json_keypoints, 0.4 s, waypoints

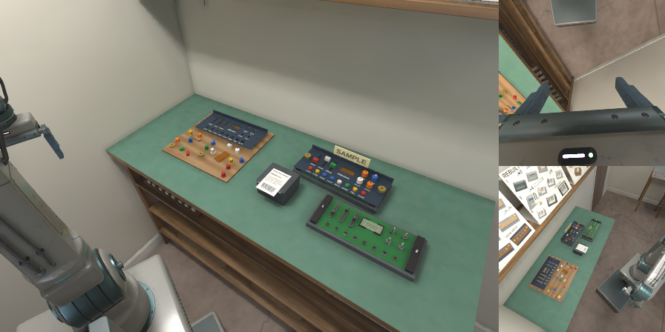R 415 48 368, 0 0 -100, 0 100 0, 110. Base. Camera -322 -179 820, 64 -33 -69, -51 -86 -6
{"arm": {"points": [414.8, 48.1, 487.8, 414.9, -17.0, 367.9, 415.0, 113.0, 367.8]}, "base": [0.0, 0.0, 0.000]}

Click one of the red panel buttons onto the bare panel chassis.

{"arm": {"points": [416.5, 48.0, 487.2, 416.4, -17.0, 367.2, 416.5, 113.0, 367.2]}, "base": [19.9, -1.0, -0.106]}
